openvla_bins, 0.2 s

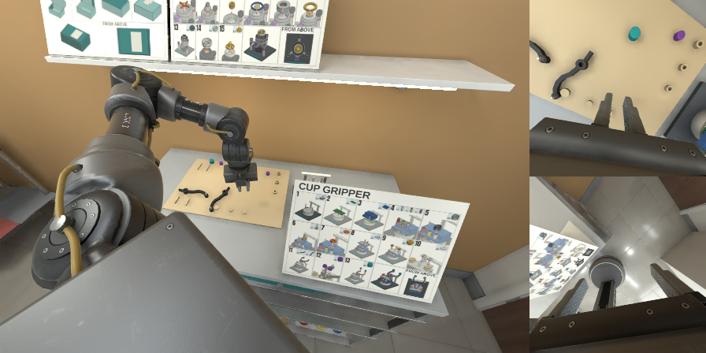R 538 143 230, 0 72 69, 72 48 -49, 110. L -80 44 747, 2 59 80, 100 -8 4, 20. Base. Head 44 44. Camera 638, 0 -72 -70

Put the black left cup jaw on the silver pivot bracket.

128 128 128 128 128 128 255 104 127 133 134 157 161 47 128 128 128 128 128
